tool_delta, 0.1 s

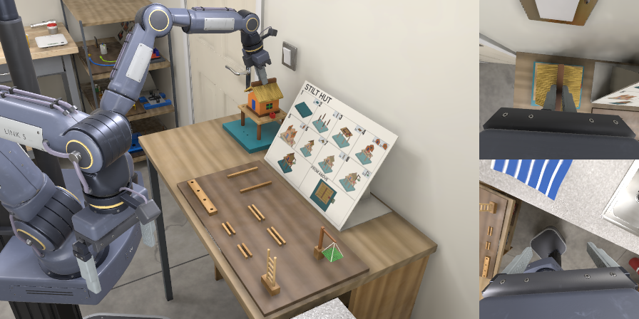R -191 523 517, 0 100 0, -55 0 -83, 110. L 81 607 1480, 27 95 13, 46 -1 -89, 11. Base. Camera 827, 0 54 84, 100 0 0

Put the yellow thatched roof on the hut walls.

R500500500500500500500 L499500503500500500489 B500500500
